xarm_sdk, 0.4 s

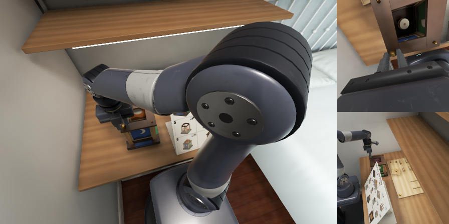R 334 224 190, 1 0 -100, 0 -100 0, 23. Base. Camera 12 134 655, 58 -17 -80, -28 -96 0
arm.set_servo_cartesian([333.7, 223.6, 189.6, -179.8, -0.6, 0.1])
arm.set_gripper_position(178)
base.move(0.0, 0.0, 0.0)

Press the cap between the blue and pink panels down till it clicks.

arm.set_servo_cartesian([335.4, 223.8, 201.0, -179.8, -0.6, 0.1])
